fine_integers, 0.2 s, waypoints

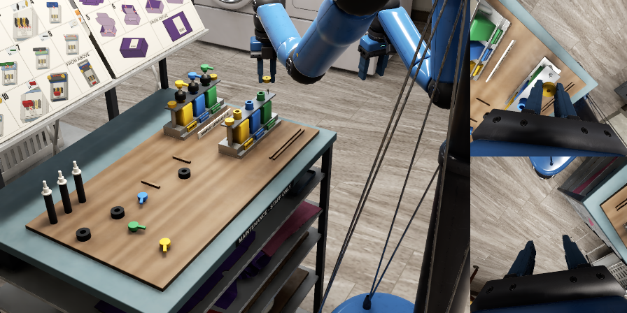R 301 -338 165, 14 -8 -99, 48 88 -1, 53. L 535 -124 169, 0 1 -100, -80 -60 0, 25. Base. Camera -419 1220 941, 53 -66 -54, -79 -61 -3
30058,-33752,16481,7424,28944,-668,5300,53509,-12414,16898,-28083,13986,102,2514,0,0,0

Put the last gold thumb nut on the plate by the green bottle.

30036,-33658,16516,7421,28942,-670,5300,53640,-13331,15366,-28142,13999,-17,1670,0,-7,-1
